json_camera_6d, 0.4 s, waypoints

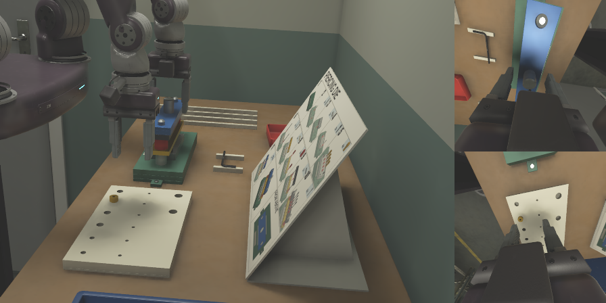R -180 -1 976, -5 93 37, 100 7 -4, 51. L -139 -107 1206, -6 93 36, -100 -8 4, 68. Base. Camera 482, 5 -93 -36
{"right": {"position": [-0.180, -0.001, 0.976], "rotation": [0.066, -0.362, 0.930, 0.996, 0.074, -0.042], "gripper": 0.051}, "left": {"position": [-0.139, -0.107, 1.206], "rotation": [-0.062, 0.357, -0.932, -0.996, -0.079, 0.036], "gripper": 0.068}, "base": [0.000, 0.000, 0.000]}

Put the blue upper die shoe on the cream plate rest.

{"right": {"position": [-0.180, -0.001, 0.976], "rotation": [0.066, -0.362, 0.930, 0.996, 0.075, -0.041], "gripper": 0.051}, "left": {"position": [-0.140, -0.089, 1.212], "rotation": [-0.062, 0.355, -0.933, -0.996, -0.076, 0.037], "gripper": 0.068}, "base": [0.000, 0.000, 0.000]}
